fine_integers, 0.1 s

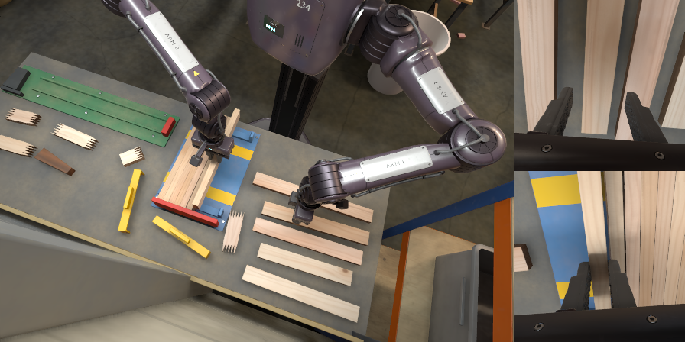R 434 -18 122, 0 0 -100, 27 -96 0, 18. L 417 287 94, 0 -1 -100, 95 32 0, 55. Base. Camera 699 261 933, -35 -17 -92, -57 82 6
43439,-1801,12249,-31121,-4257,44,1836,41739,28690,9449,18312,25483,-72,5542,0,0,0

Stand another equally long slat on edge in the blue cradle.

43353,-1764,11091,-31124,-4260,63,31,40802,31288,7254,18305,25485,-67,5542,-13,0,0
